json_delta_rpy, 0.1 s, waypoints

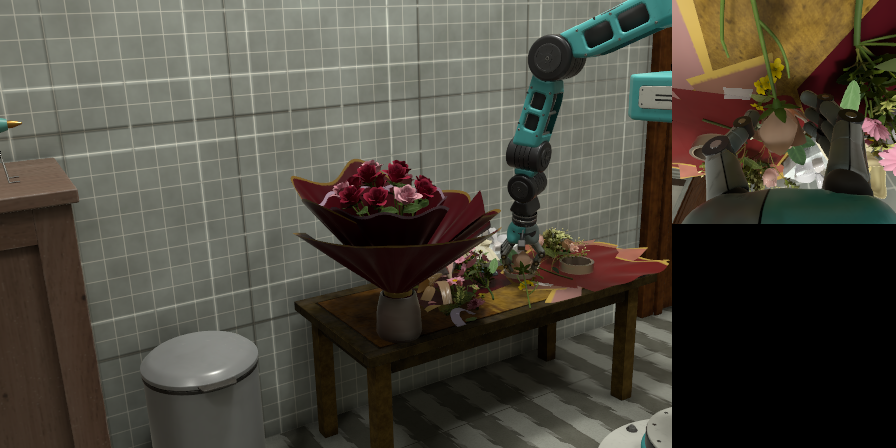R 479 115 55, 20 -11 -97, 67 74 5, 47, tips 0 -34 122, 19 24 123, 0 28 123, -19 28 123. Camera -714 1235 604, 86 -43 -25, -46 -89 -6

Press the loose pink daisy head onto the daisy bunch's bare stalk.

{"arm": {"position": {"x": -0.8, "y": 0.6, "z": 2.4}, "rotation": {"roll": -0.7, "pitch": -0.6, "yaw": 0.1}, "grip": 0.30, "thumb": {"thumb_x": 0.0, "thumb_y": 6.2, "thumb_z": 0.0}, "index": {"index_x": 0.0, "index_y": -0.4, "index_z": 0.0}, "middle": {"middle_x": 0.0, "middle_y": -2.7, "middle_z": -0.3}, "ring": {"ring_x": 0.0, "ring_y": -3.6, "ring_z": -0.5}}}
